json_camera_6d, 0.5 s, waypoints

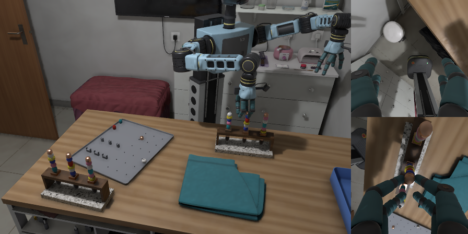R 286 -18 1214, 0 85 52, 10 52 -85, 14, tips 18 -15 131, 19 15 132, -19 14 131, -19 -14 131. L 729 -231 1372, 0 85 52, -84 29 -47, 112, tips 19 66 131, 19 -66 131, -19 -66 131, -19 66 131. Base. Camera 1657, 0 -85 -52
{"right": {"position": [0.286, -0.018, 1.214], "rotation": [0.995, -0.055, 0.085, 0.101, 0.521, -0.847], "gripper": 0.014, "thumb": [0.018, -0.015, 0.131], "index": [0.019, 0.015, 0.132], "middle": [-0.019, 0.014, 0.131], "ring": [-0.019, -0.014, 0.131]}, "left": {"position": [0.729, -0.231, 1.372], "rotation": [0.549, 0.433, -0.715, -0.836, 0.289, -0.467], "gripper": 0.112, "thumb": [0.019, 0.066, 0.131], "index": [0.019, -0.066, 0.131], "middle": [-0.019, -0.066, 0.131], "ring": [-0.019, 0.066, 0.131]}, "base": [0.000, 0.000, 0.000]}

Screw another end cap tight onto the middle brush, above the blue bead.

{"right": {"position": [0.286, -0.018, 1.214], "rotation": [0.994, -0.057, 0.089, 0.105, 0.520, -0.847], "gripper": 0.000, "thumb": [0.019, 0.014, 0.114], "index": [0.019, -0.028, 0.100], "middle": [-0.019, -0.026, 0.103], "ring": [-0.019, 0.026, 0.103]}, "left": {"position": [0.729, -0.231, 1.372], "rotation": [0.549, 0.433, -0.715, -0.836, 0.290, -0.466], "gripper": 0.112, "thumb": [0.019, 0.066, 0.131], "index": [0.019, -0.066, 0.131], "middle": [-0.019, -0.066, 0.131], "ring": [-0.019, 0.066, 0.131]}, "base": [0.000, 0.000, 0.000]}
